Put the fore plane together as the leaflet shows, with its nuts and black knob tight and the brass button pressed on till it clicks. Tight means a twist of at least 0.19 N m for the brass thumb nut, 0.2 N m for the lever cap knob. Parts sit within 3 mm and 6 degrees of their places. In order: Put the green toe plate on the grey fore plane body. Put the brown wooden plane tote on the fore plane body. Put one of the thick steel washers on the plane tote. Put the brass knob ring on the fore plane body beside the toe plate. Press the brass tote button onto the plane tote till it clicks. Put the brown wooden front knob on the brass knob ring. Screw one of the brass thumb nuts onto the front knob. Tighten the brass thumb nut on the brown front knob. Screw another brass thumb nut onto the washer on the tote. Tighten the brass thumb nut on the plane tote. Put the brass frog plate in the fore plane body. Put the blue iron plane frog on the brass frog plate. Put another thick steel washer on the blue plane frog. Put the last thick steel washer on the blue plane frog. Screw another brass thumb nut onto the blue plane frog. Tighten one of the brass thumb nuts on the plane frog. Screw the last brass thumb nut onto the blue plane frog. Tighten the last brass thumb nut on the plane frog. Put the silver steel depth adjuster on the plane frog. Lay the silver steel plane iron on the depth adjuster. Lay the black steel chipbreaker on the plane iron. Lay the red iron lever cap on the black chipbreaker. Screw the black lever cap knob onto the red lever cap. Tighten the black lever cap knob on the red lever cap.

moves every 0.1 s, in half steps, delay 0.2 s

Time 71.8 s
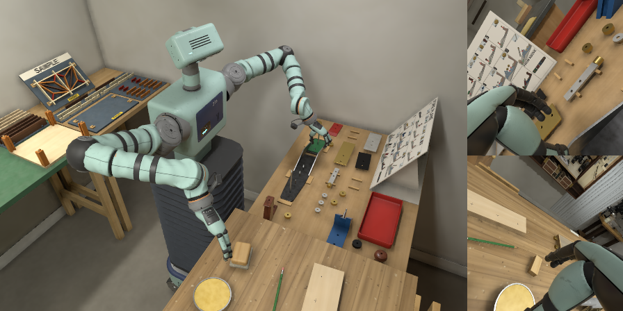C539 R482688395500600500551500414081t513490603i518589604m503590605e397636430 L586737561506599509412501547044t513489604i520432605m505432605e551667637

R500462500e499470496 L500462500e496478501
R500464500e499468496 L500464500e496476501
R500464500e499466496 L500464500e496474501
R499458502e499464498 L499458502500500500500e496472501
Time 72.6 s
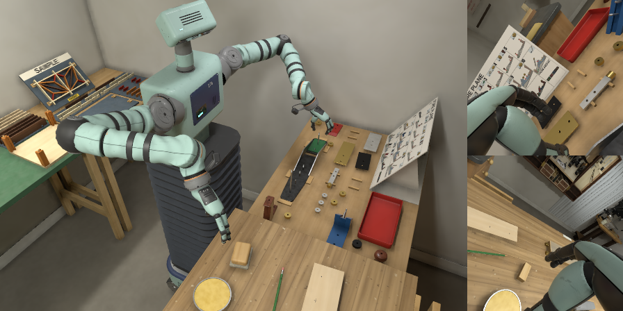C539 R482671395500600500552500414081t513490603i518589604m503590605e396621429 L586720561506599509412501547044t513489604i520432605m505432605e549655639

R500464500e501466496 L498464501e495480503
R498472501e501466496 L498470501e496486501
R498484501e501478498 Le496498501
L499496502500500500500
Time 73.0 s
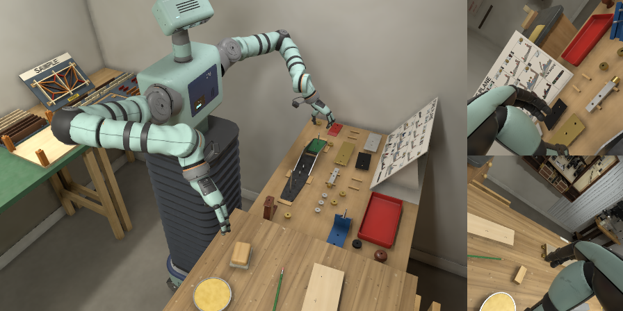C539 R483663395500600500551500414081t513490603i518589604m503590605e397613428 L586712561505599509412500547044t513489604i520432605m505432605e548650639

hold
hold
L498494501
hold
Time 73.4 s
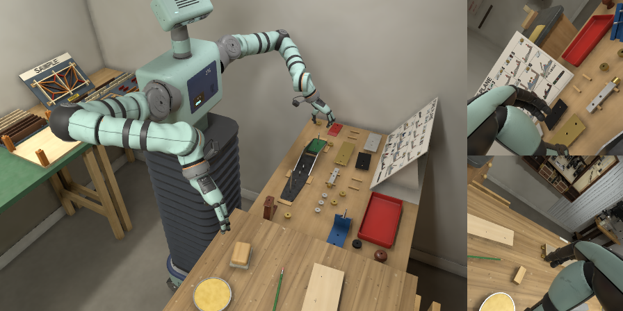C539 R483664395500600500551500414081t513490603i518589604m503590605e397613428 L586713561505599509412500547044t513489604i520432605m505432605e547651639

L491496493
L484498483
L470504467498500501500
L458508451498498501500
L444512432498498501500
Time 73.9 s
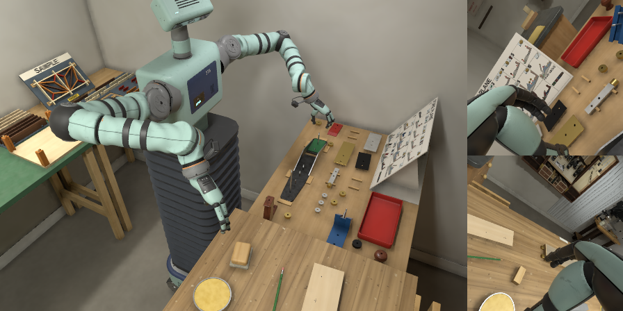C539 R483664395500600500551500414081t513490603i518589604m503590605e397613428 L582714557505599509412500547044t513489604i520432605m505432605e549654636

L434516417498498501500
L426520408498498501500
L423520405498498501500
L423518405496498501500
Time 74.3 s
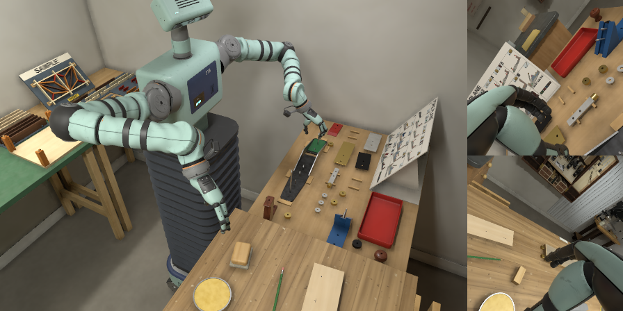C539 R483664395500600500551500414081t513490603i518589604m503590605e397613428 L571717542504600507411500545044t513489604i520432605m505432605e554667621

L423520405496498501500
L422520407495498503500e485548392
L422520407
L424520408496498501500
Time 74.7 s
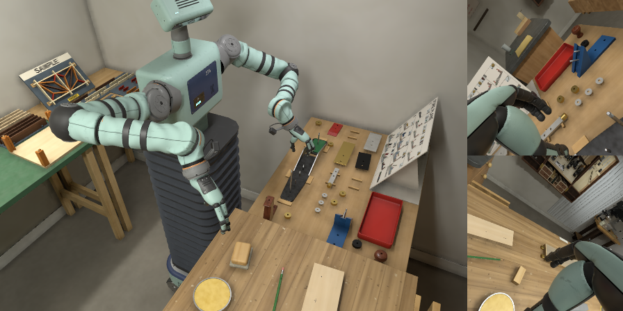C539 R483664395500600500551500414081t513490603i518589604m503590605e397612428 L555723519503600505410500544044t513489604i520432605m505432605e553680597

L426518408496498501500
L430518416496500501500e458522407
L436516424495500503500e459512418
L444514434495498503500e459508430
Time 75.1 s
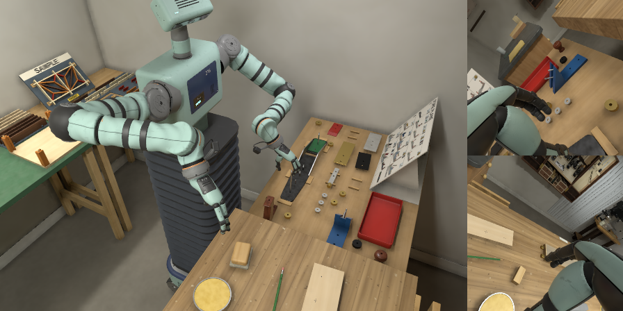C539 R482664395500600500551500414081t513490603i518589604m503590605e397612428 L538728498501600503409500542044t513489604i520432605m505432605e544687574

L453512445
L463512456
L472514467496500501500
L483514481
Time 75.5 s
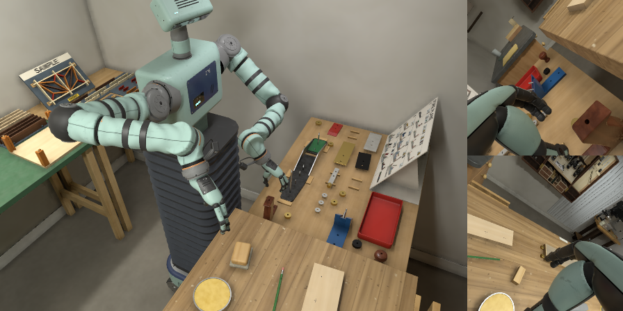C539 R482664395500600500551500414081t513490603i518589604m503590605e397612428 L526732482501600502409500541044t513489604i520432605m505432605e535689560

L492514492
L496508499
hold
hold
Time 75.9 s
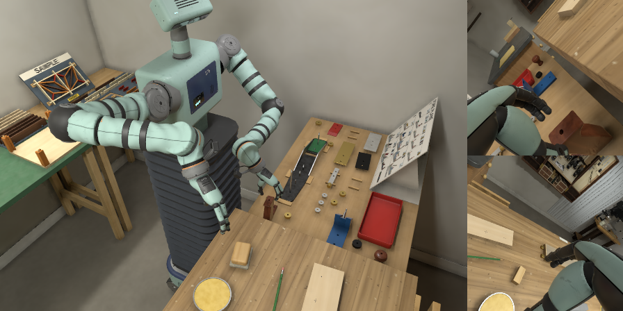C539 R482664395500600500551500414081t513490603i518589604m503590605e397612428 L524735478500600500409500541044t513489604i520432605m505432605e533689557

hold
hold
L501514504500498500500
L501528504
L499526504
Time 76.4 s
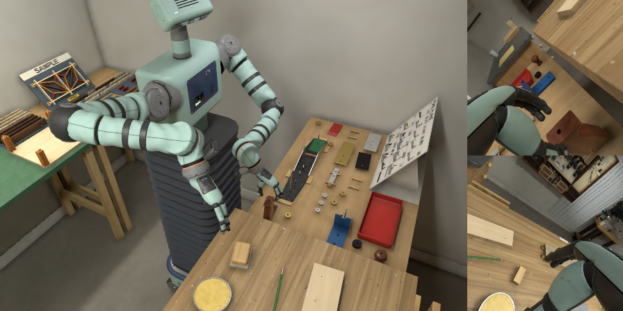C539 R482664395500600500551500414081t513490603i518589604m503590605e397612428 L524737479500600500409500541044t513489604i520432605m505432605e532690557

L499520504e499498496
L499512504500500500500
L499506504
L499502502
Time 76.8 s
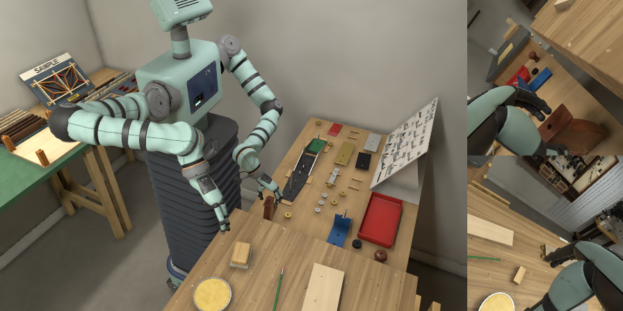C539 R482664395500600500551500414081t513490603i518589604m503590605e397612428 L524742479500600500409500541044t513489604i520432605m505432605e532690557

L499498502
hold
Lt500497500i500503500m500503500
Lt500495500i500505500m500505500
Lt500495500
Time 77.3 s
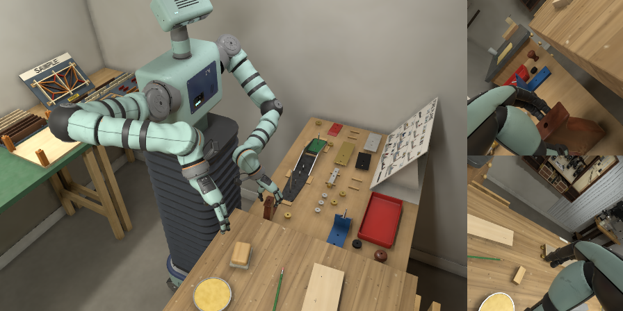C539 R482664395500600500551500414081t513490603i518589604m503590605e397612428 L524743479500600500409500540044t513489604i520433605m505432605e532690557

Lt500495500i500505500m500505500
Lt500496500i500505500m500505500
Lt500496500
Lt500496500i500505500m500505500
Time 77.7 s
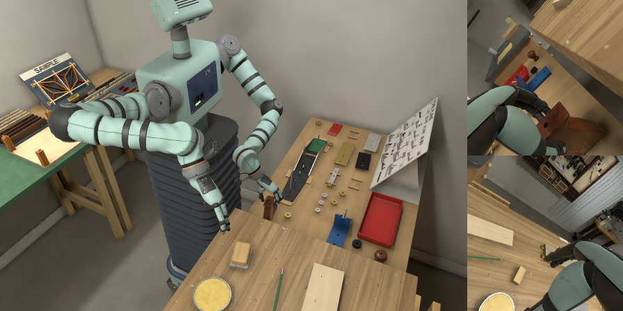C539 R482664395500600500551500414081t513490603i518589604m503590605e397612428 L524743479500600500409500540033t513484604i520438605m505438605e532690557

Lt500496500i500504500m500505500
Lt500496500i500504500
Lt500499500i500505500m500505500
Lt500497499i500501499m500501499
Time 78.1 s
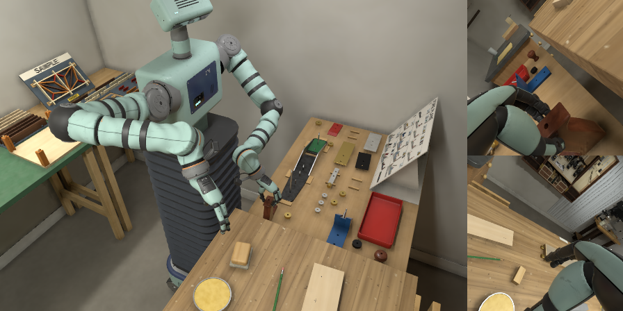C539 R482664395500600500551500414081t513490603i518589604m503590605e397612428 L524743479500600500409500540024t513480604i520443605m505443605e532690557

Lt501489497i499504499m500504498
Lt501480494i499507498m500507497
Lt501480494i499509498m500509497
Lt501481494i499510497
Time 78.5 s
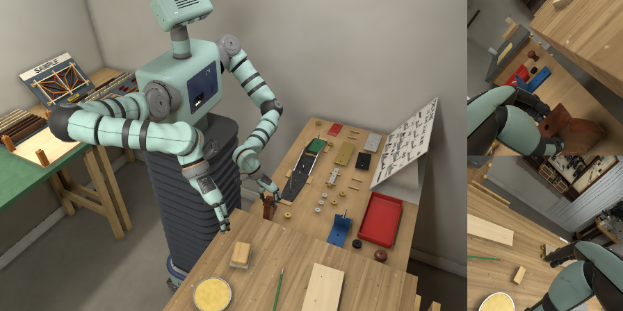C539 R482664395500600500551500414081t513490603i518589604m503590605e397612428 L524743479500600500409500540022t513478604i520444605m505444605e532690557

Lm500510496
hold
Lm499510496
hold
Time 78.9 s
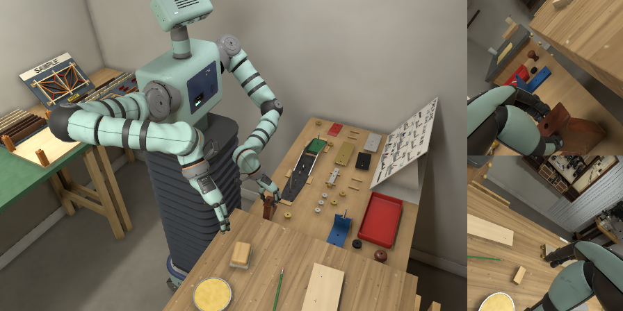C539 R482664395500600500551500414081t513490603i518589604m503590605e397612428 L524743479500600500409500540021t513478604i520445605m506445605e532690557

L499494504
L501484504
L501472504
L504466507
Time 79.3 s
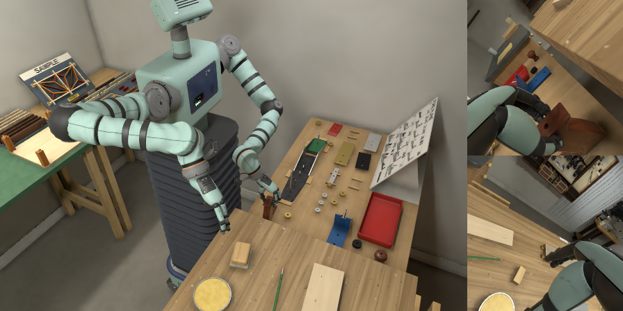C539 R482664395500600500551500414081t513490603i518589604m503590605e397612428 L524741479500600500409500541021t513478604i520445605m505445605e532690557

L507460510
L510450515500502500500
L515438521e523486513
L523418529500504500500e531482517
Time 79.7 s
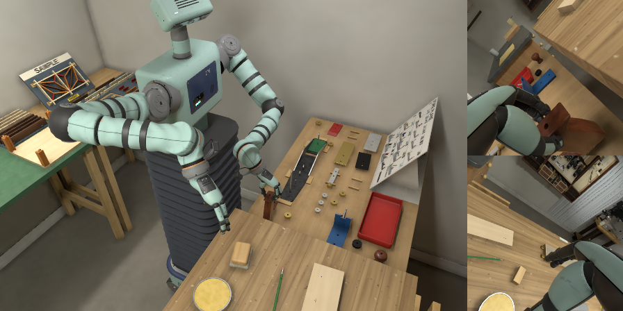C539 R482664395500600500551500414081t513490603i518589604m503590605e397612428 L525733481500600500409500541021t513478604i520445605m505445605e534689559

L531402536e533480524
L542398549500504500500e539478532
L552404560502506499500
L558428566502506499500
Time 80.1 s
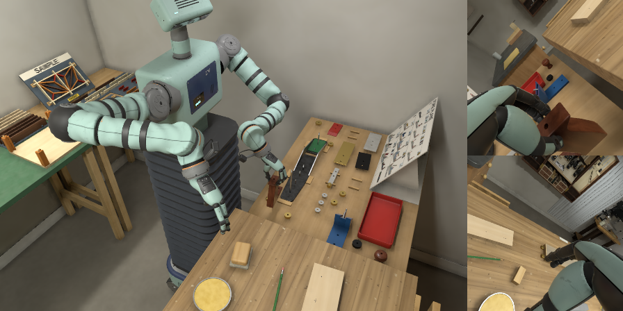C539 R482664395501600500551500414081t513490603i518589604m503590605e397612428 L532713488500600499410500544021t513478604i520445605m505445605e542685566

L561452569
L559472569500502500500
L553484561
L543498547502502501500
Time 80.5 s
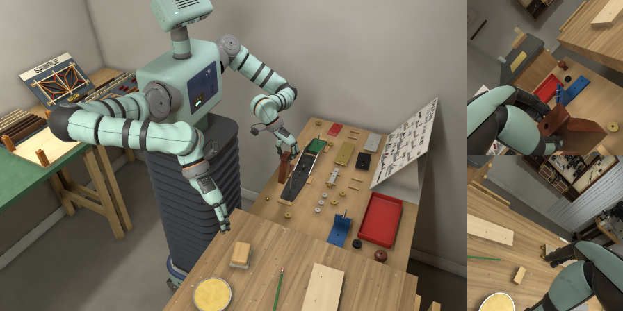C539 R483664395501600500551500414081t513490603i518589604m503590605e397612428 L543702501500600499412500547021t513478604i520445605m505445605e550681581

L529508535
L516512523
L507512510t503481494
hold
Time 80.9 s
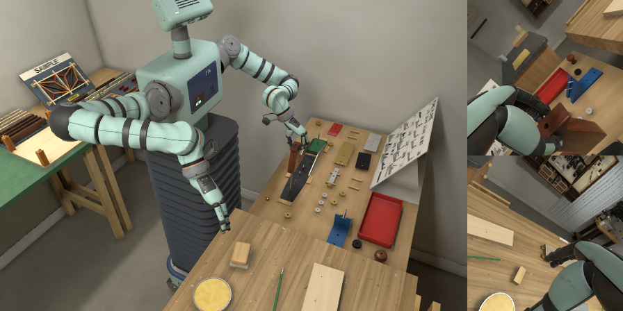C539 R483664395500600500551500414081t513490603i518589604m503590605e397612428 L552703511499600500412500548021t513478604i520445605m505445605e552681591

L499500504
L499498504
hold
hold
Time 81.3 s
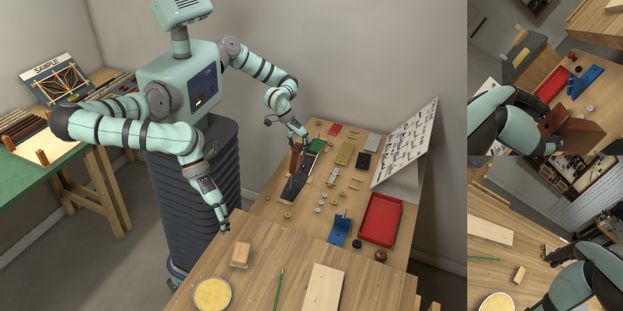C539 R482664395500600500551500414081t513490603i518589604m503590605e397612428 L552705511500600500412500548021t514478604i520445605m505445605e551682592

hold
L488502511498506499500
L479506517498510499500
L484506512
L494506507
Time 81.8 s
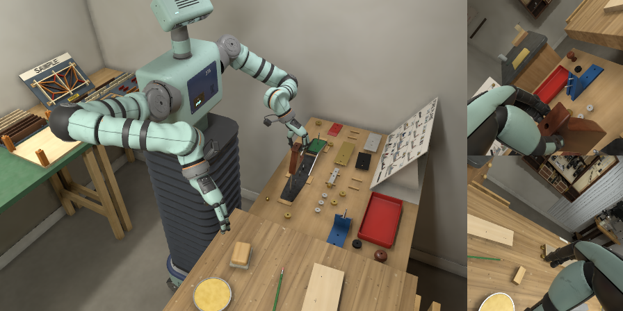C539 R483664395500600500551500414081t513490603i518589604m503590605e397612428 L551706512500600500414500550021t514478604i520445605m505445605e551683594

L499504504
hold
L499498502t501481494i498510497
hold
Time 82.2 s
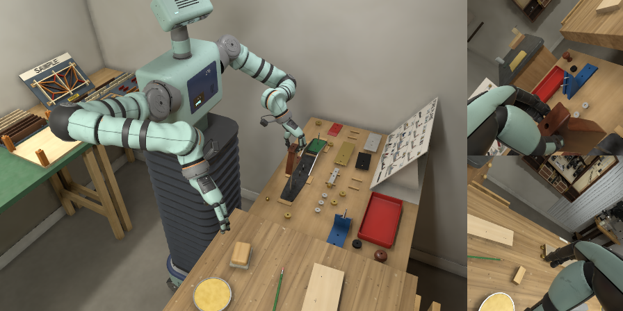C539 R482664395500600500551500414081t513490603i518589604m503590605e397612428 L549707513500600500414500552021t514478604i520445605m505445605e550683595

hold
hold
hold
L499496504499502502500
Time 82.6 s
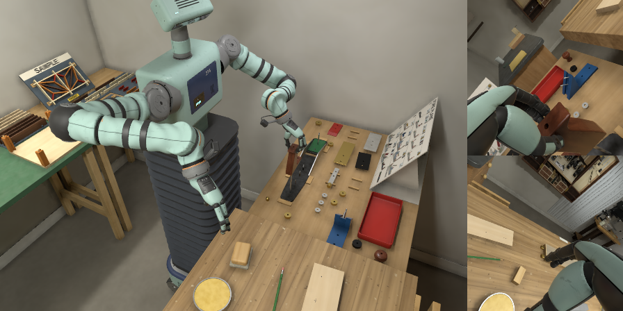C539 R482664395500600500551500414081t513490603i518589604m503590605e397612428 L549708513500600500414500551021t514478604i520445605m505445605e550683595

hold
L499496502498502501500
hold
L499498504500500500500
